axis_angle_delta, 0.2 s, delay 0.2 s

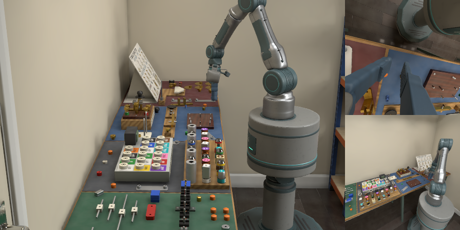R 287 -310 821, 4 22 -98, 17 96 22, 27. Base. Camera 804 2314 1626, -10 -94 -32, -99 11 -1

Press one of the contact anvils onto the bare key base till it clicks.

position: 2.5 0.7 0.7; rotation: 0.00 -0.02 -1.00 30.1
base: 0.0 0.0 0.0
